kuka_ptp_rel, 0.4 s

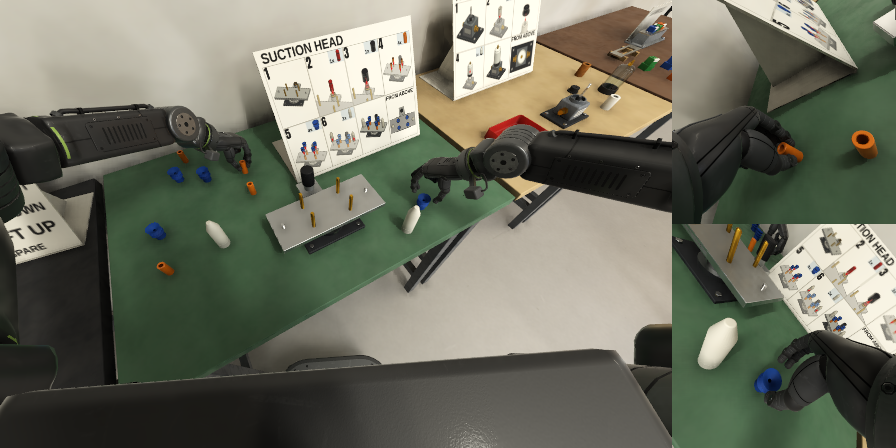R joints 99 68 -117 111 86 -34 0, 495 -245 50, 0 0 -100, 73 68 0, 41, tips 13 12 104, 20 66 106, 5 67 105, -8 34 55, -18 33 50. L joints 96 39 -123 71 120 -29 -22, 645 216 27, 0 0 -100, -79 62 0, 8, tips 12 -29 105, 20 -50 106, 5 -50 105, -8 -34 53, -17 -33 48. Torso joints 703. Base. Camera 124 -5 510, 54 -4 -84, -7 -100 0

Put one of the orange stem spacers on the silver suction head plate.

R: PTP_REL {A1 0.04, A2 0.11, A3 -0.01, A4 0.12, A5 -0.06, A6 -0.01, A7 0.03}
R: GRIP(41.5)
L: PTP_REL {A1 5.37, A2 0.61, A3 -2.36, A4 4.58, A5 0.46, A6 -0.80, A7 1.35}
L: GRIP(0.0)
L: SET_ring({ring_x 0.1, ring_y -0.9, ring_z -1.9})
L: SET_little({little_x -0.5, little_y 0.0, little_z -1.9})
